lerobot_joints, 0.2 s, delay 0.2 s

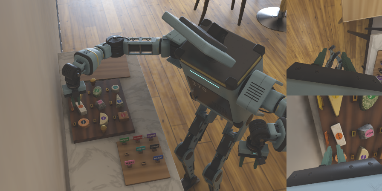R joints 107 55 -78 67 -96 94 126, 578 -476 100, 0 0 -100, -91 41 0, 16. L joints -27 92 67 132 101 -101 -98, 328 391 182, 0 0 -100, 59 -80 0, 48. Torso joints 428. Base. Camera 1306 750 1441, -52 -52 -68, -72 70 1
{"right_j1.pos": 107.0, "right_j2.pos": 55.0, "right_j3.pos": -78.2, "right_j4.pos": 67.3, "right_j5.pos": -96.4, "right_j6.pos": 93.7, "right_j7.pos": 125.9, "right_grip.pos": 15, "left_j1.pos": -26.9, "left_j2.pos": 92.0, "left_j3.pos": 66.7, "left_j4.pos": 132.3, "left_j5.pos": 101.5, "left_j6.pos": -100.7, "left_j7.pos": -98.5, "left_grip.pos": 44, "t1.pos": 428.5, "forward.pos": 0.0, "left.pos": 0.0, "turn_left.pos": 0.0}

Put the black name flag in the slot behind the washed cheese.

{"right_j1.pos": 105.2, "right_j2.pos": 53.7, "right_j3.pos": -77.5, "right_j4.pos": 89.2, "right_j5.pos": -95.7, "right_j6.pos": 95.3, "right_j7.pos": 126.6, "right_grip.pos": 17, "left_j1.pos": -26.9, "left_j2.pos": 92.0, "left_j3.pos": 66.8, "left_j4.pos": 132.3, "left_j5.pos": 101.5, "left_j6.pos": -100.7, "left_j7.pos": -98.5, "left_grip.pos": 44, "t1.pos": 428.3, "forward.pos": 0.0, "left.pos": -0.1, "turn_left.pos": 0.0}
